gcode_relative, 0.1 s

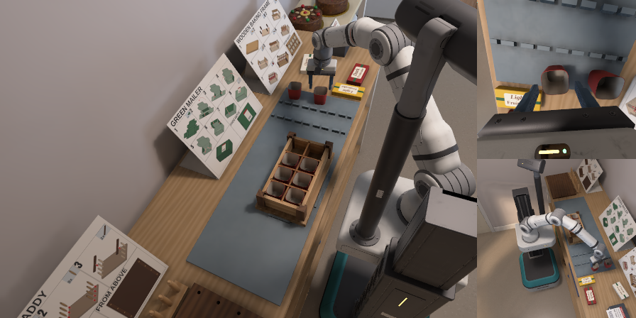R 494 468 92, 0 0 -100, -20 98 0, 69. Base. Camera -560 184 1033, 49 37 -79, 43 -89 -15

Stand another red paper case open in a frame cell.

G91 G1 X-0.4 Y-0.5 Z-5.2
